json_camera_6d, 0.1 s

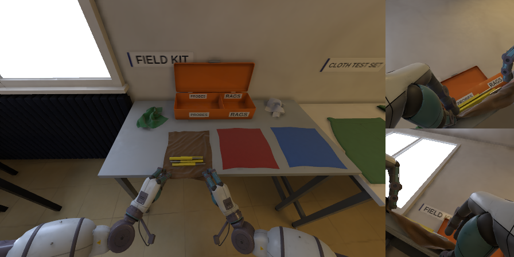R 68 232 652, -40 -37 84, -15 -88 -45, 32, tips 22 31 153, 30 83 154, 6 85 154. L -122 219 639, 37 -20 91, -20 94 29, 0, tips 19 -51 154, 34 -63 155, 5 -63 154. Base. Head 0 45. Camera 1446, 0 -71 -71
{"right": {"position": [0.068, 0.232, 0.652], "rotation": [-0.904, 0.307, -0.299, -0.147, -0.878, -0.455], "gripper": 0.032, "thumb": [0.022, 0.031, 0.153], "index": [0.030, 0.083, 0.154], "middle": [0.006, 0.085, 0.154]}, "left": {"position": [-0.122, 0.219, 0.639], "rotation": [0.908, 0.291, -0.301, -0.203, 0.935, 0.290], "gripper": 0.000, "thumb": [0.019, -0.051, 0.154], "index": [0.034, -0.063, 0.155], "middle": [0.005, -0.063, 0.154]}, "base": [0.000, 0.000, 0.000], "head": [0.001, 0.786]}

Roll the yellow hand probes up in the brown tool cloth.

{"right": {"position": [0.068, 0.232, 0.652], "rotation": [-0.904, 0.303, -0.302, -0.155, -0.889, -0.430], "gripper": 0.029, "thumb": [0.022, 0.035, 0.153], "index": [0.030, 0.081, 0.154], "middle": [0.006, 0.084, 0.154]}, "left": {"position": [-0.122, 0.219, 0.640], "rotation": [0.908, 0.291, -0.301, -0.203, 0.935, 0.290], "gripper": 0.000, "thumb": [0.024, -0.078, 0.143], "index": [0.029, -0.045, 0.148], "middle": [0.006, -0.055, 0.150]}, "base": [0.000, 0.000, 0.000], "head": [0.001, 0.786]}
